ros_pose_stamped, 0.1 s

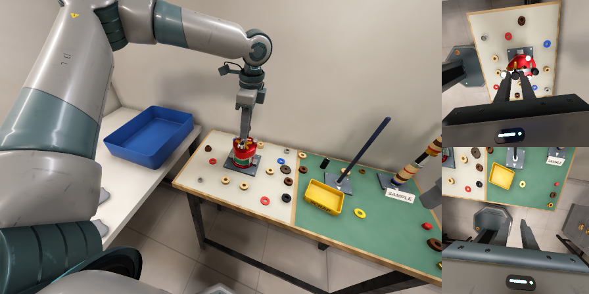R 435 -247 1047, 0 0 -100, 8 -100 0, 29. L 585 167 962, 0 0 -100, 99 11 0, 23. Base. Camera 130 36 1319, 66 33 -67, 44 -90 0
right_pose: {position: {x: 0.4351, y: -0.2468, z: 1.0475}, orientation: {x: -0.999, y: -0.038, z: 0.000, w: 0.001}}
right_gripper: {position: 0.0287}
left_pose: {position: {x: 0.5846, y: 0.1670, z: 0.9620}, orientation: {x: -0.666, y: -0.746, z: -0.001, w: 0.000}}
left_gripper: {position: 0.0234}
base: {forward: 0.0000, left: 0.0000, turn_left: 0.000}

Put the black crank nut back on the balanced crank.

right_pose: {position: {x: 0.4350, y: -0.2462, z: 1.0475}, orientation: {x: -0.999, y: -0.038, z: 0.000, w: 0.001}}
left_pose: {position: {x: 0.5840, y: 0.1676, z: 0.9578}, orientation: {x: -0.665, y: -0.747, z: 0.000, w: -0.001}}
left_gripper: {position: 0.0000}
base: {forward: 0.0000, left: -0.0001, turn_left: -0.001}
